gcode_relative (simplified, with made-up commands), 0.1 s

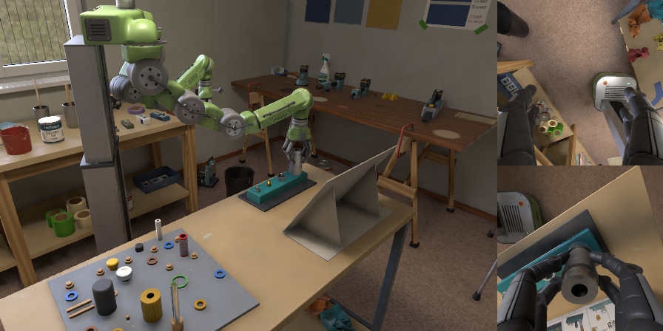R 650 -102 118, 0 0 -100, 100 0 0, 26, tips 18 -22 146, 18 21 146, -18 20 146, -18 -19 146. L 346 401 167, 0 0 -100, 0 -100 0, 126, tips 18 74 147, 18 -74 147, -18 -74 147, -18 74 147. Base. Camera 97 -1373 751, 24 87 -44, 97 -25 2

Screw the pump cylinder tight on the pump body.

T1 G91 G1 X0.0 Y0.0 Z0.0 A-0.1 B0.1 C-6.1 S0.0
T1 M100 (middle) 0.0 1.0 0.6
T2 G91 G1 X-0.2 Y-0.8 Z0.4
M100 (base) -0.1 -0.1 0.0
